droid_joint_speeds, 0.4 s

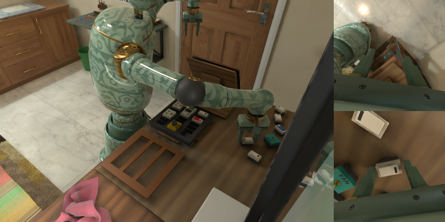R joints 111 47 -117 76 -103 83 -91, 597 -362 48, 0 0 -100, -100 -4 0, 57. L joints 148 74 -114 130 -110 121 -77, 381 319 241, 0 0 -100, 100 0 0, 57. Torso joints 215. Base. Camera 290 -1022 740, -4 77 -64, 100 4 -1

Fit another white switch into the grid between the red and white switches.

[-0.01, -0.01, 0.00, -0.01, 0.00, -0.01, 0.00, 0.48, 0.00, 0.00, 0.00, 0.00, 0.00, 0.00, 0.00, 0.48, 0.000, 0.000, 0.000, 0.000]
